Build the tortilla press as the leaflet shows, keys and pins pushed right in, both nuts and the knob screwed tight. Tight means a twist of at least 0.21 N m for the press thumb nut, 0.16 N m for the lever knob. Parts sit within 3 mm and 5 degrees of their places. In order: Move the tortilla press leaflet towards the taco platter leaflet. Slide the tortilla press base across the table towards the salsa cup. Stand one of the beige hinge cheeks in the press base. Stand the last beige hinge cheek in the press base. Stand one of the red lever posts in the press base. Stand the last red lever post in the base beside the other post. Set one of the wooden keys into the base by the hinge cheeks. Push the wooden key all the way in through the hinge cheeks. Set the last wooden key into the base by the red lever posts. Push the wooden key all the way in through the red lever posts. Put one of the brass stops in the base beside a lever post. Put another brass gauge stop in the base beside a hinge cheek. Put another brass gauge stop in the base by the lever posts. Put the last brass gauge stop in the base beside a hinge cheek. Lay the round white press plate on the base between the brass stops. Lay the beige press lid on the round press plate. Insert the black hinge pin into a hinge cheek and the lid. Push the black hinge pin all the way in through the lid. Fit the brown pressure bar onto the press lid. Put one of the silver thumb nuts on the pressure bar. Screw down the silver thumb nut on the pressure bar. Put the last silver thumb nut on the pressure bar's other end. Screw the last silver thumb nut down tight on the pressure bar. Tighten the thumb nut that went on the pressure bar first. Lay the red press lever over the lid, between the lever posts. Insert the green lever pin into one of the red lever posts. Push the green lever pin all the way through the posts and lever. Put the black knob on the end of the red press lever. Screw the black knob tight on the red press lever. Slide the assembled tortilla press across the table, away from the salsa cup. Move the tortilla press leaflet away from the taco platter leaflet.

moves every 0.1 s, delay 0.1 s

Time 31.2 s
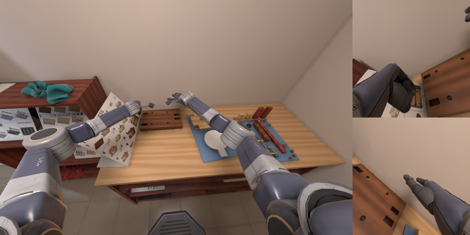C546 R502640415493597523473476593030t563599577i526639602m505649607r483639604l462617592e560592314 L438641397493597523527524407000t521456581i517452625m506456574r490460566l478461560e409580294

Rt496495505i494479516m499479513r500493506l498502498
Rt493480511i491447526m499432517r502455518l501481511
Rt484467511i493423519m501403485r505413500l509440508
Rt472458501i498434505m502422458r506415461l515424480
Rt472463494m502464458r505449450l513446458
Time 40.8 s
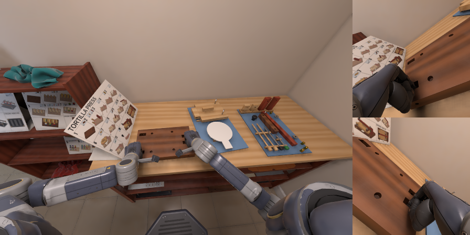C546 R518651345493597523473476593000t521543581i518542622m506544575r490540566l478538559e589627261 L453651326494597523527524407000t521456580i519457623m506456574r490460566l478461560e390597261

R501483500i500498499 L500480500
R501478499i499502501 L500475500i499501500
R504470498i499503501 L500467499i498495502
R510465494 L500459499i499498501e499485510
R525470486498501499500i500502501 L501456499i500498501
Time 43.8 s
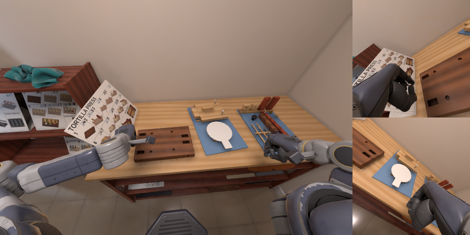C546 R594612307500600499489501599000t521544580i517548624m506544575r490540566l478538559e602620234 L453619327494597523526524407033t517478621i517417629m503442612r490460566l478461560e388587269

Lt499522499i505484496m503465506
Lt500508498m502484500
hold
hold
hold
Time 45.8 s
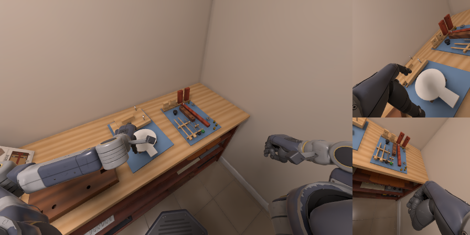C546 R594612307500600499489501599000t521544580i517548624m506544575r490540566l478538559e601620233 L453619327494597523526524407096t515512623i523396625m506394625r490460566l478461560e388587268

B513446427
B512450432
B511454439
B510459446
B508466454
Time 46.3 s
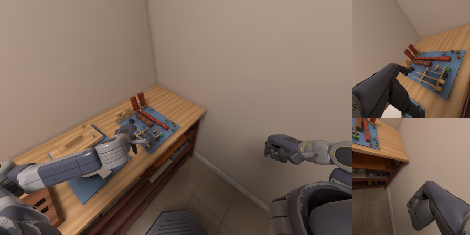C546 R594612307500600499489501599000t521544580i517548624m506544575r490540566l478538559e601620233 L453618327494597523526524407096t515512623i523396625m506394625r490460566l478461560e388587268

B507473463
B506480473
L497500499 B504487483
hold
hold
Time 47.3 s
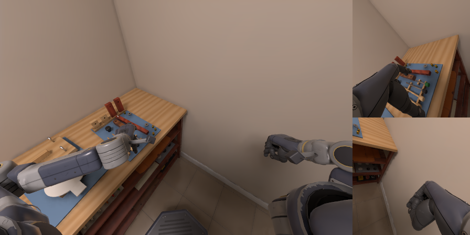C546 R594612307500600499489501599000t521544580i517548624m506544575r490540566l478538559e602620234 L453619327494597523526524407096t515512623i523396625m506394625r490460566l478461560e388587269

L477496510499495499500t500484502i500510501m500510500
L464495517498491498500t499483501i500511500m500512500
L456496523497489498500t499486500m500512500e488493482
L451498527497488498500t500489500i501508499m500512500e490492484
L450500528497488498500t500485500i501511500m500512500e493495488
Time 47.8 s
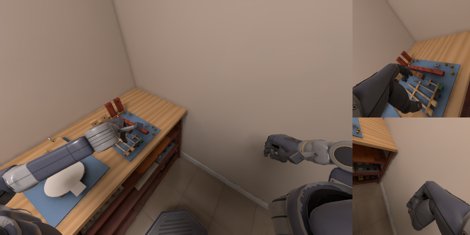C546 R594612307500600499489501599000t521544580i517548624m506544575r490540566l478538559e602620234 L434617337494598517542518411068t515492624i523409625m506409625r490460566l478461560e384584260

L450504528497488498500t500485500i500512500m500512500e496497493
L450506529497488498500t500490500i500512500m500512500e499497499
L450507529497488498500t500498500i500511500m500511500e501499503
L451509529497488498500t500499500i500505500m500505500e502497508
L452510529497487498500t500501500i500501500m500501500e504497513
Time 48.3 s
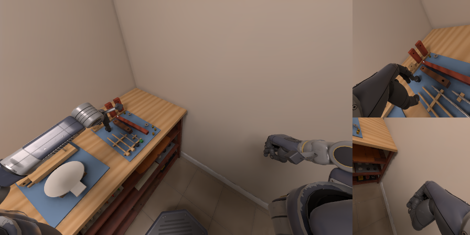C546 R594612307500600499489501599000t521544580i517548624m506544575r490540566l478538559e602620234 L406621353495600509562510422037t515479624i524427625m506427625r490460566l478461560e383582260

L453511530498487498500t501491498i499503499m500504498r500500499l501500499e507499517
L452512530498488498500t500499500i500502500m500502500r499500500e509497521
L453512529497488498500t501491498i500505499m500505499r500500499e511495524
L455511528497488499500t500503501i500500501m500500501r500500501e515496528
L460510525498490499500e516494529
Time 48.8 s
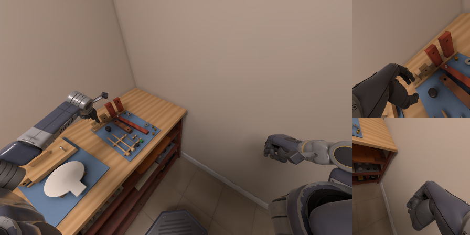C546 R594611307500600499489501599000t521544580i517548624m506544575r490540566l478538559e602620234 L379628368499600502579502439027t516473623i524430625m506430625r490460565l479461559e389580272

L470507519499492499500t499505501l500500501
L480504513499494500500
L491502506
hold
L501499499
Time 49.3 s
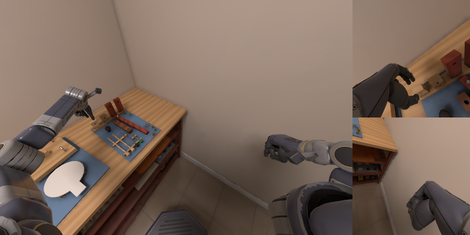C546 R594611307500600499489501599000t521544580i517548624m506544575r490540566l478538559e602620234 L369630374500600499584499446033t515478624i523429626m506429625r490460567l479461560e393578280

hold
hold
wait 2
L501500500
hold
L501499499
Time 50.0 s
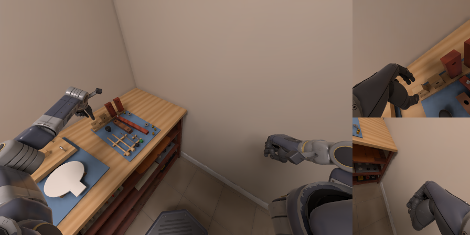C546 R594611307500600499489501599000t521544580i517548624m506544575r490540566l478538559e602620234 L369630375500600500584500446033t515478624i523429626m506429625r490460567l479461560e394578281

hold
hold
L497507498501500500500
L494514498
L494519498
L496520498
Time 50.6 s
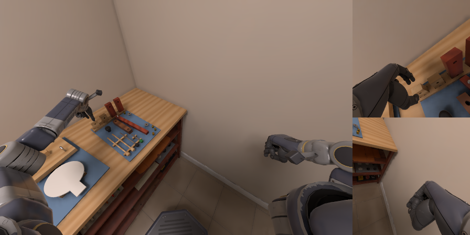C546 R594611307500600499489501599000t521544580i517548624m506544575r490540566l478538559e602620234 L368635374500600500584500446033t515478624i523429626m506429625r490460567l479461560e394581280

L499518498
L500515499
L500508499
hold
hold
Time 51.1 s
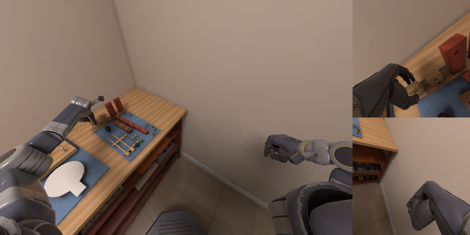C546 R594611307500600499489501599000t521544580i517548624m506544575r490540566l478538559e602620234 L367642374500600500584500446033t515478624i523429626m506429625r490460567l479461560e395584280

Lt500495500i500506499m500504500
Li500507499m500505500
Lt500495500m500505500
Lt500496500i500504500m500505500
Lt500496500i500504500m500505500
Lt500496500m500505500
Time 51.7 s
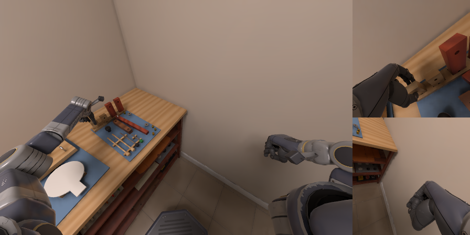C546 R594611307500600499489501599000t521544580i517548624m506544575r490540566l478538559e602620234 L367642374500600500584500446021t515472624i523436625m506435625r490460567l479461560e395584280

Lt500498500i500504500m500505500
Lt500496499i500501500m500502499r500500499l500500499
Lt501489497i500503499m500504498r500500497l500500498
Lt502483494i499506497m500506496l501500497
Lt501483494i499507497m500507496r500500497
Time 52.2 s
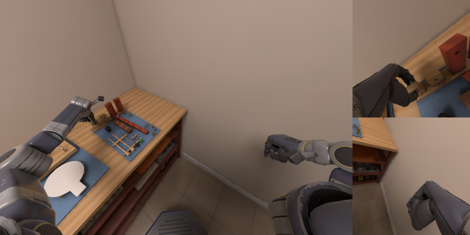C546 R594611307500600499489501599000t521544580i517548624m506544575r490540566l478538559e602620234 L367642374500600500584500446016t515469624i524438625m506438625r490460565l479461559e395584280

Lt501483495i499509498m500509497r500500497l501499497
Li499509498r500500497
Lm499509497r500500497l500500498
Lr500500497l500500498
L500498499
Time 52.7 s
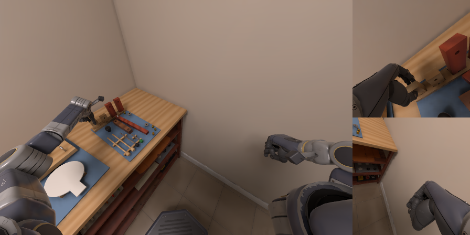C546 R594611307500600499489501599000t521544580i517548624m506544575r490540566l478538559e602620234 L367642374500600500584500446015t515469624i524439625m506439626r490460560l479461555e395584280

L500491499r500499497l500499498
L501482499
L501475499e496488499
L500471499r499499499l500499499e496486500
L500467499e496484499
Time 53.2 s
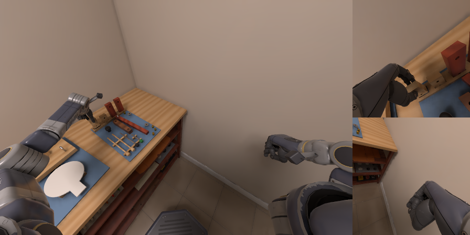C546 R594611307500600499489501599000t521544580i517548624m506544575r490540566l478538559e602620234 L367636374500600501584500446015t515469624i524439625m506439626r490459557l479460552e394581280

L501465499e497484502
L500471498r500499499l500499499e498488501
L500480498e499491501
L500489499e500494500
hold
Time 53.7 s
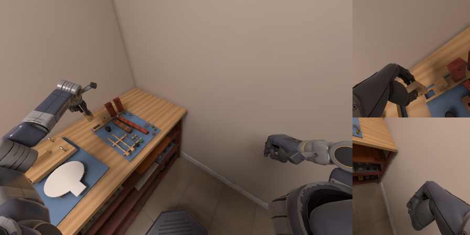C546 R594611307500600499489501599000t521544580i517548624m506544575r490540566l478538559e602620234 L367621374500600500584500446015t515469624i524439625m506439626r490458556l478458551e392574280

hold
B500500501
B500500508
B500501520
B500501535
B501501548
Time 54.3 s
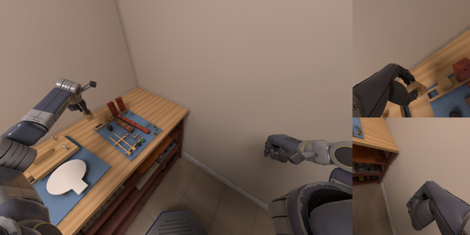C546 R594612307500600499489501599000t521544580i517548624m506544575r490540566l478538559e601620235 L367620374500600500584500446015t515469624i524439625m506439626r490458556l478458551e390574278

B501502559
B501503566
B501502571
B500502572
B500502570
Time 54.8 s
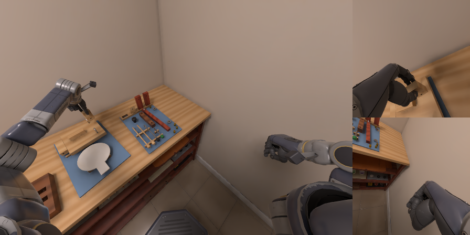C546 R594611307500600499489501599000t521544580i517548624m506544575r490540566l478538559e602620236 L367620374500600500584500446015t515469624i524439625m506439626r490458556l478458551e390574276

B501502565
B501502557
B500501545
B500501532
B500501519
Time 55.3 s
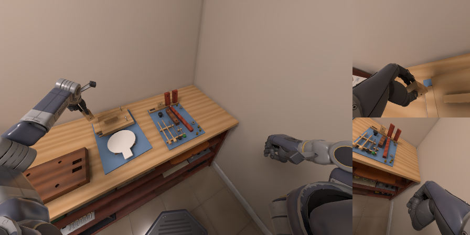C546 R594611307500600499489501599000t521544580i517548624m506544575r490540566l478538559e602620235 L367620374500600500584500446015t515469624i524439625m506439626r490458556l478458551e392574278

hold
hold
hold
hold
hold
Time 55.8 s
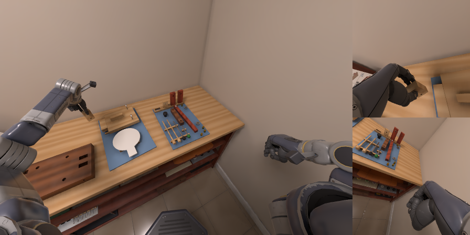C546 R594611307500600499489501599000t521544580i517548624m506544575r490540566l478538559e602620234 L367620374500600501584500446015t515469624i524439625m506439626r490458556l478458551e392574280

hold
L492498488500502500500
L484496475500504500500
L474495462500507500500
L468495453500509500500t502484495i498509497m500509496r500499500
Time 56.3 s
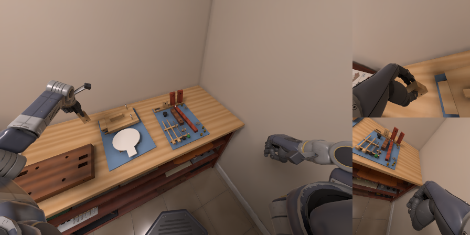C546 R594612307500600499489501599000t521544580i517548624m506544575r490540566l478538559e602620234 L363619367500600500581501442015t515469624i524439625m506439626r490458556l478458551e388575274

L464497448500509500500e479507447
L464499447500510499500e484506447
L464502448500510499500e489506450
L465504448500510500500
L465507448500510500500
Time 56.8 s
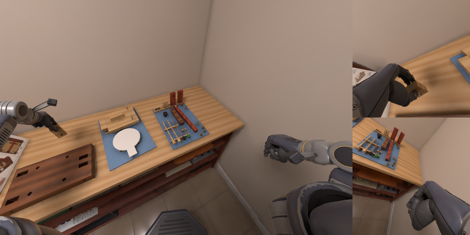C546 R594611307500600499489501599000t521544580i517548624m506544575r490540566l478538559e602620234 L342619336500600501568501427015t516469624i523439625m506439625r490457556l478458551e378580241

L465509449500509500500
L464512449500509500500
L465515449500510500500e505509471
L467517451500510500500e505507477
L470516455500509500500e504507485
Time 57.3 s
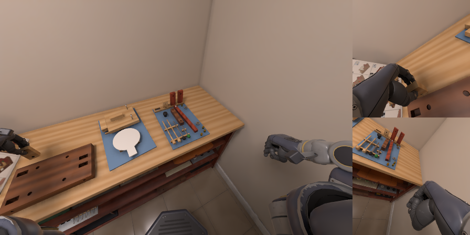C546 R594611307500600499489501599000t521544580i517548624m506544575r490540566l478538559e602620234 L325626311500600501555501417015t516469624i523439625m506439625r490457556l478458551e380585226

L477513466500507501500e503506492
L485509477500504501500e502504496
L493503488
L499500496499501500500
hold
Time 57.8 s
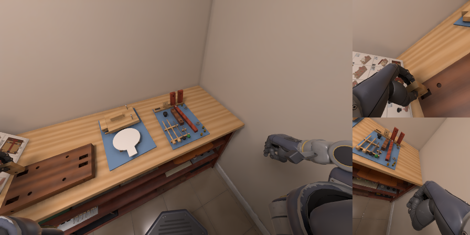C546 R594611307500600499489501599000t521544580i517548624m506544575r490540566l478538559e602620235 L315631298500600501548501412015t516469624i523439625m506439625r490457556l478458551e382588221

L501498499
L501499498
L503503497501501499500
L504507496501501498500
L503508496501501499500
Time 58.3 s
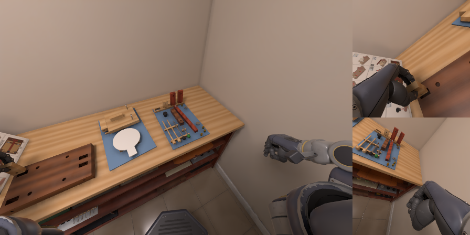C546 R594611307500600499489501599000t521544580i517548624m506544575r490540566l478538559e602620235 L316633297501600501546500411015t516469624i523439625m506439625r490457556l478458551e383589221

L502507498
L501510499
L501513499
L501514499
L501513500
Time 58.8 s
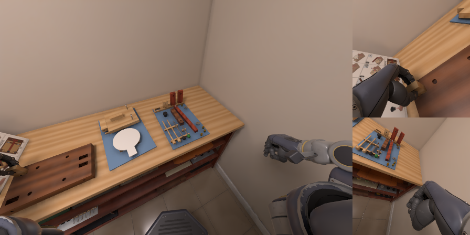C546 R594611307500600499489501599000t521544580i517548624m506544575r490540566l478538559e602620234 L317640297502600502546501411015t516469624i523439625m506439625r490457556l478458551e384592221

L501508499
hold
hold
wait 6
Lt500492498i499505499m500504499
Lt499500500i500501500m500501500
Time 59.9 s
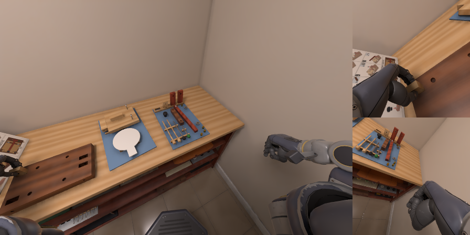C546 R594611307500600499489501599000t521544580i517548624m506544575r490540566l478538559e602620235 L317642297502600502546501411015t516469624i523439625m506439625r490457556l478458551e384593222

Lt500501500i500498500m500499500
Lt500502500i500497500m500497500
Lt500503500i500496500m500496500
Lt500503500i500496500m500496500
Lm500497500r500501501l500501501
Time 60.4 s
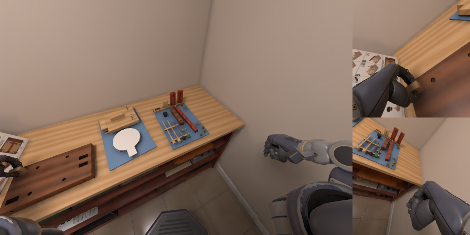C546 R594611307500600499489501599000t521544580i517548624m506544575r490540566l478538559e602620234 L317642297502600501546501411023t515473625i523434626m506435626r490457556l478458551e384593222

Lr500500503l500500503
Lr500501504l500501504
Lr500502507l501502506
hold
Lr500501505l500500502
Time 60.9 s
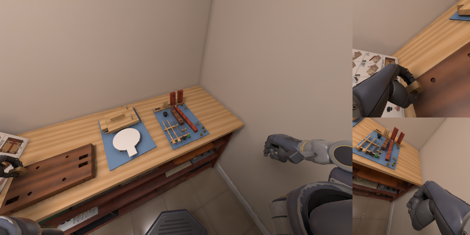C546 R594611307500600499489501599000t521544580i517548624m506544575r490540566l478538559e602620235 L317642297502600502546501411026t515474625i523433626m506433626r490459562l478460556e384593222

Lr500500502l500500502
Lr500500502
hold
L501494499
L501487499
L500480498t500504500i500496500m500496500e496489496
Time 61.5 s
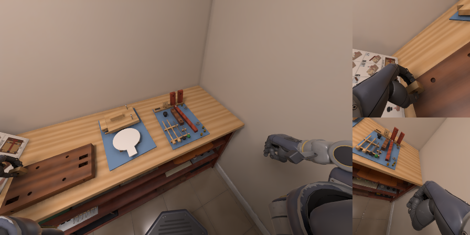C546 R594611307500600499489501599000t521544580i517548624m506544575r490540566l478538559e602620234 L317640297502600502546501411026t515474625i523433626m506433626r490460566l478460559e384592221

L501475499l501501500
L501476499
L501480499
L501487499
L501494499
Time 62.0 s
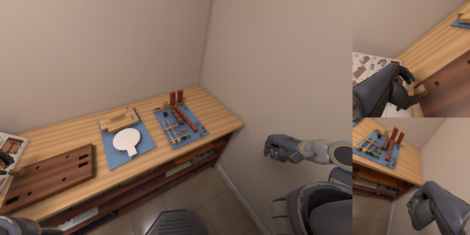C546 R594611307500600499489501599000t521544580i517548624m506544575r490540566l478538559e602620235 L316630296501600502546501411034t515478625i524429626m506429626r490460566l479461559e382588220

hold
hold
B500499497
B502497489
B504494477
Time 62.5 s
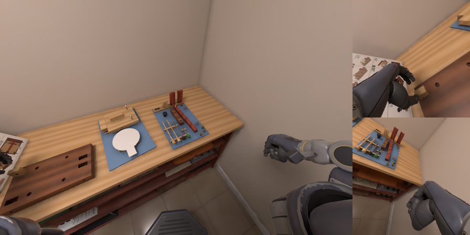C546 R594611307500600500489501599000t521544580i517548624m506544575r490540566l478538559e603620235 L317629297502600502546501411034t515478625i524429626m506429626r490460566l479461559e383587220

L502498501 B507491464
B508489453
B510486444
B511484436
B512482430
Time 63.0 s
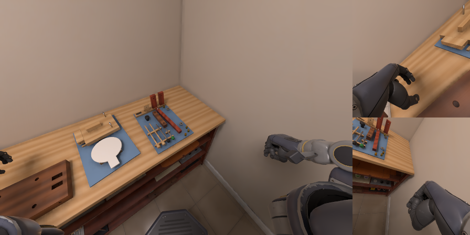C546 R594611307500600499489501599000t521544580i517548624m506544575r490540566l478538559e603620235 L317629297502600502546501411034t515478625i524429626m506429626r490460566l479461559e383587220

B512481426
B512481424
B512481424
B512482427
B511483432
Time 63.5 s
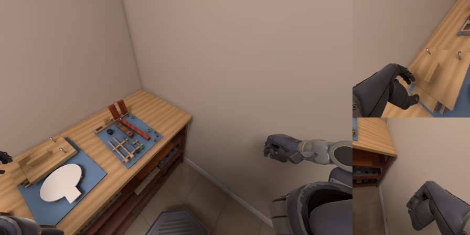C546 R594611307500600499489501599000t521544580i517548624m506544575r490540566l478538559e602620234 L316629296502600501546500411034t515478625i524429626m506429626r490460566l479461559e382587220

B510484438
B509486446
B508489457
B506492468
B503496480
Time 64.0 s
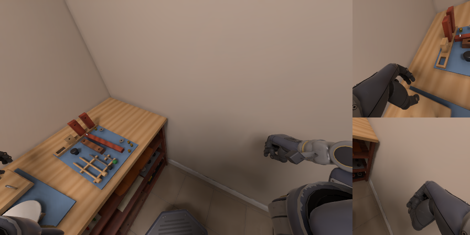C546 R594612307500600499489501599000t521544580i517548624m506544575r490540566l478538559e601620234 L316629296501600501546500411034t515478625i524429626m506429626r490460566l479461559e382587220

B501499491
hold
hold
hold
hold
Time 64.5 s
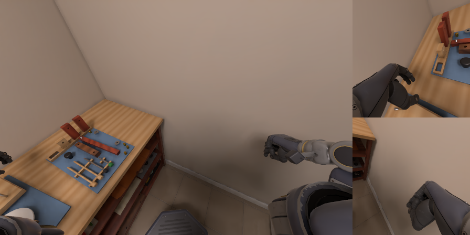C546 R594611307500600499489501599000t521544580i517548624m506544575r490540566l478538559e602620235 L317629297502600502546501411034t515478625i524429626m506429626r490460566l479461559e382587220

hold
hold
hold
L507498509500495500500
L514496521500489500500
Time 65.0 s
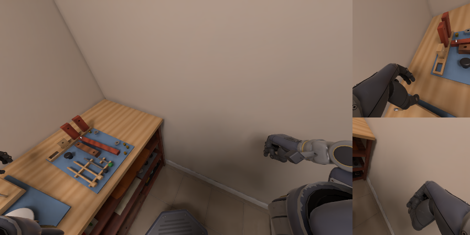C546 R594611307500600499489501599000t521544580i517548624m506544575r490540566l478538559e602620235 L317629297502600502547501412034t515478625i524429626m506429626r490460566l479461559e382587220

L522495534500483501500
L527496543499479501500
L530500548499477500500
L530503549500476500500e495494536
L529508546500476501500e498495541
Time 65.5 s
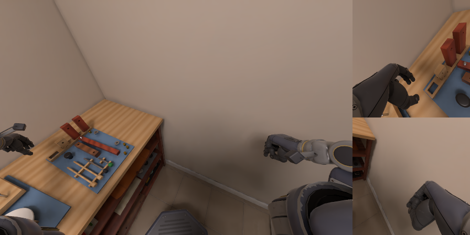C546 R594611307500600499489501599000t521544580i517548624m506544575r490540566l478538559e602620234 L329628319501600501575500434034t515478625i524429626m506429626r490460566l479461559e381587228

L526510541500478501500e502499543
L520509531500483500500e504500538
L513506520500488500500
L507502509
hold
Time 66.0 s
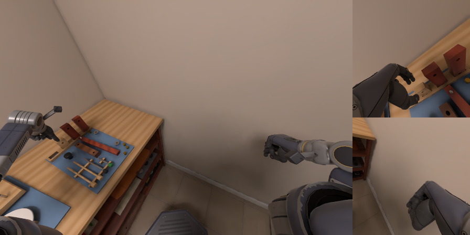C546 R594612307500600499489501599000t521544580i517548624m506544575r490540566l478538559e602620234 L339633337500600500592500461034t515478625i524429626m506429626r490460566l479461559e381586248

hold
hold
L499506501500499500500
L497512503
L498516502
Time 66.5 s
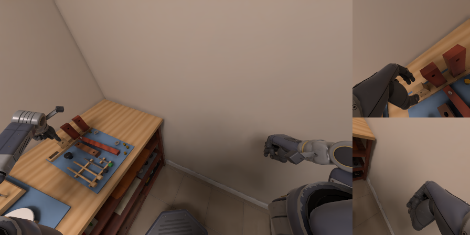C546 R594612307500600499489501599000t521544580i517548624m506544575r490540566l478538559e602620234 L339636338500600500592500461034t515478625i524429626m506429626r490460566l479461559e382587250

L499516500
L500514499500500500500
L500511499
L500506499
hold
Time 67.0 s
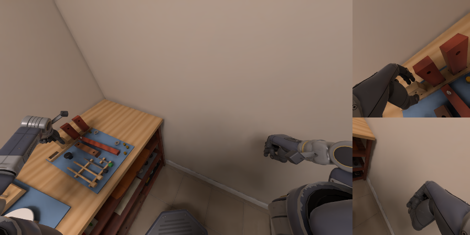C546 R594611307500600499489501599000t521544580i517548624m506544575r490540566l478538559e602620234 L338643338500600500592500462034t515478625i524429626m506429626r490460566l479461559e383590251

hold
Lt500494500i500505500m500505500
L501499499t500493500m500506500
Li500506500m500506500
Lt500495500i500506500m500506500
Lt500496500i500506500m500506500
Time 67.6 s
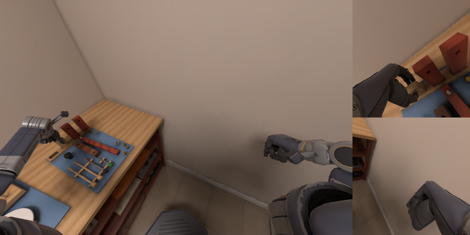C546 R594612307500600499489501599000t521544580i517548624m506544575r490540566l478538559e602620234 L338643338500600500592500461021t515471625i524435626m506435626r490460566l479461559e383590250

Lt500496500i500506500m500506500
Lt500499499i500502499m500502499
Lt501492498i500503499m500504498r500500499
Lt501484495i499505498m500506497r500500497l500500498
Lt502480494i499508497m499508496l501500497
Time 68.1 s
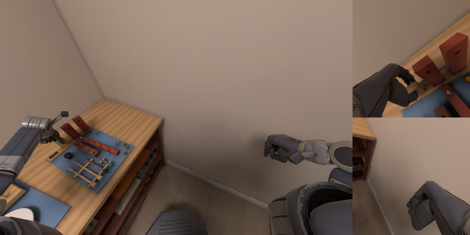C546 R594612307500600499489501599000t521544580i517548624m506544575r490540566l478538559e602620234 L338643338500600500592500461016t515470625i524439626m507439626r490460566l479461559e383590250

Lr500500497
Li498509497m499509496r500500497l501499497
Lr500500497
Lr500500497l500500498
Lt501482494r500500497l500500498
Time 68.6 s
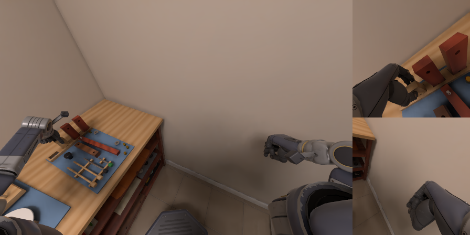C546 R594612307500600499489501599000t521544580i517548624m506544575r490540566l478538559e602620234 L338643338500600500592500461015t515469624i523439625m506439625r490460561l479460555e383590250

L501497499
L501489499
L500479499r500499498l500499498e495488500
L500472499
L500467499
